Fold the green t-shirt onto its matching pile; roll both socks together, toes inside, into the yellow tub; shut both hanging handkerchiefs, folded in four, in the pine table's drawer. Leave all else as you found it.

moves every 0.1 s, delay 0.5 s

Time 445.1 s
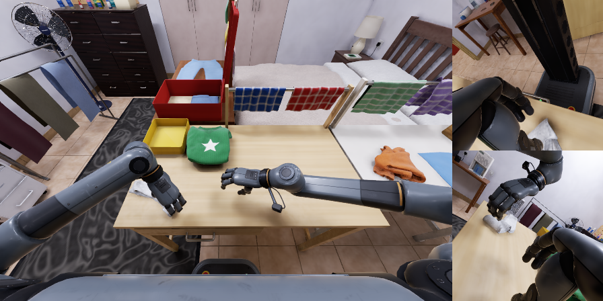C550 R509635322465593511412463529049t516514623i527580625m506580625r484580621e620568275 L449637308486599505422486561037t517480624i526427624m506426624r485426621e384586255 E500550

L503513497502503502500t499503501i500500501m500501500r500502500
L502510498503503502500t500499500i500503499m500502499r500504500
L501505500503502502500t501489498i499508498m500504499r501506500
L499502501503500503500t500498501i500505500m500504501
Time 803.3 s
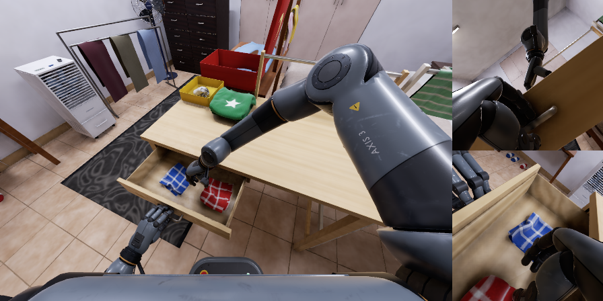C550 R476643332514598488408517536036t517521624i526573624m506573624r485573621e551530316 L447651301536557574477582448022t517473624i525434625m506434625r486434621e432596183 E500550

R521486496500500500500
R520487496500500500500
R517488496
R515490497500500501500
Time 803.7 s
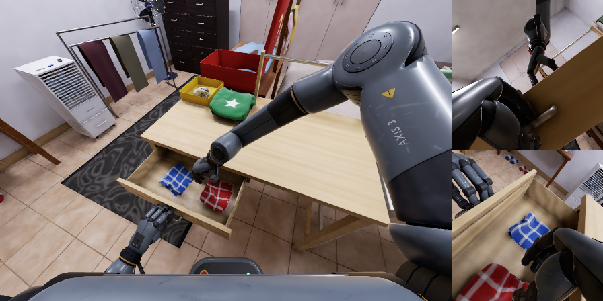C550 R483636330513599489408516536036t517521624i526573624m506573624r485573621e559524314 L447652301536557574477582448022t517473624i525434625m506434625r486434621e432596184 E500550

R513492498
R510494498
R506496499500500500500
hold
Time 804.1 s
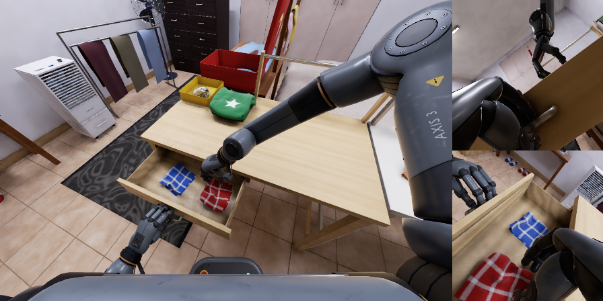C550 R492630329512599490408515536036t517520624i526572624m506573624r485573621e568518312 L447652301536557574477582448022t517473624i525434625m506434625r486434621e432596184 E500550

hold
R500500500
hold
R501500500
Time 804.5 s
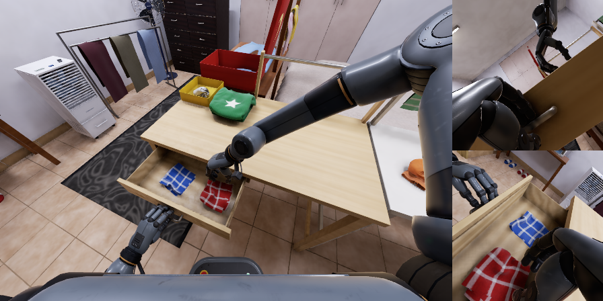C550 R497627328511599490408514536036t517520624i526572624m506573624r485573621e575516309 L447652301536557574476582448022t517473624i525434625m506434625r486434621e432596184 E500550

R506498499
R511497497
R516495495
R520494494
R522493493
R524492493
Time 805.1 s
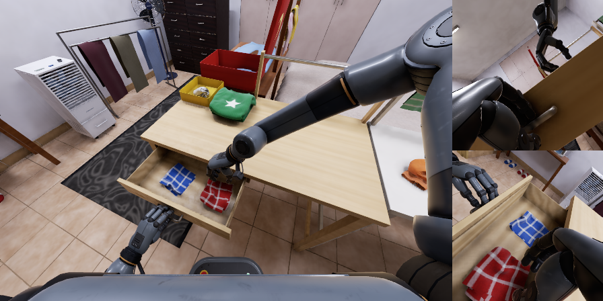C550 R498627328511599490408514536036t517520624i526572624m506573624r485573621e576515308 L447652301536558574476582447022t517473624i525434625m506434625r486434621e432596184 E500550

R526492493
R526492493
R526492493
R524492493
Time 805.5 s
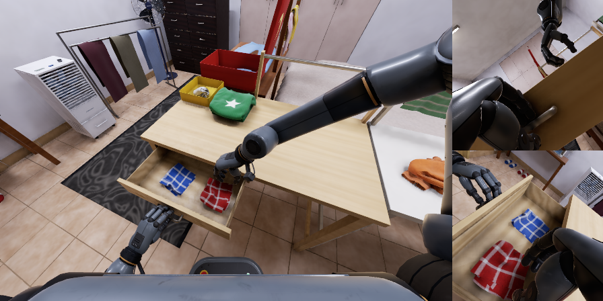C550 R505624325511599490408513537036t517520624i526572624m506573624r485573621e583514305 L447652301536557574477582448022t517473624i525434625m506434625r486434621e432596184 E500550

R522493493
R521494494499500500500
R517495495e521507481
R513496496e517507485
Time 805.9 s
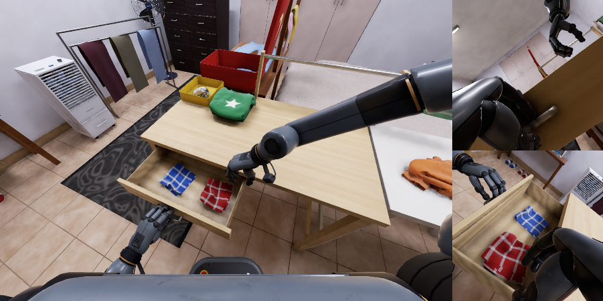C550 R517621322510599491408513537036t517520624i526572624m506573624r485573621e594512298 L447652301536557574476582448022t517473624i525434625m506434625r486434621e432596184 E500550

R507498498
hold
R500500500
hold
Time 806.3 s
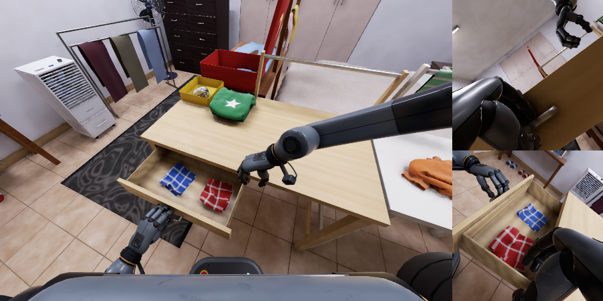C550 R526618320510599490408513536036t517520624i526572624m506573624r485573621e605513288 L447652301536557574476582448022t517473624i525434625m506434625r486434621e432596184 E500550

R500500500
R497500500
R492500501499500499500i500501500
R486501501499499498500
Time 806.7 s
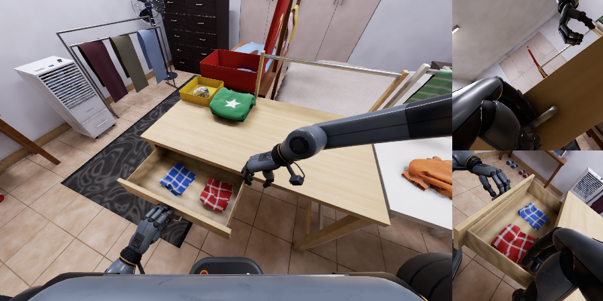C550 R529617319510599490408513536036t517520624i526572624m506573624r485573621e609515284 L447652301536558574476582447022t517473624i525434625m506434625r486434621e432596183 E500550

R481502501499499498500r500501500
R476503501499500498500
R473503501500500498500t500499500m500501500
R470503501500499498500
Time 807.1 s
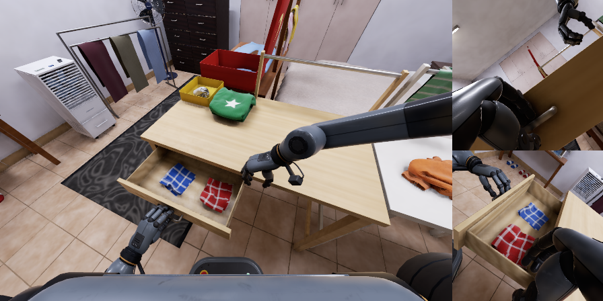C550 R528617319511599490408514536036t517520624i526572624m506573624r485573621e609515285 L447652301536558574476582448022t517473624i525434625m506434625r486434621e432596184 E500550

R468504502499499499500i500501500
R468505501499499499500
R469505501499499499500t500499500m500501500r500501500
R471505501500500499500
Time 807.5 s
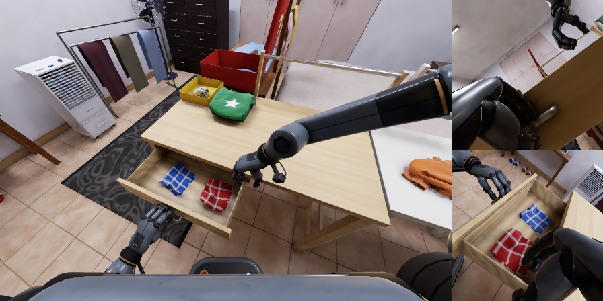C550 R519618319514598488408518535036t517520624i526573624m506573624r485574621e600511292 L447652301536558574476582447022t517473624i525434625m506434625r486434621e432596183 E500550

R474505501500500499500i500501500
R478505501499499498500
R482506500
R486507500500500499500
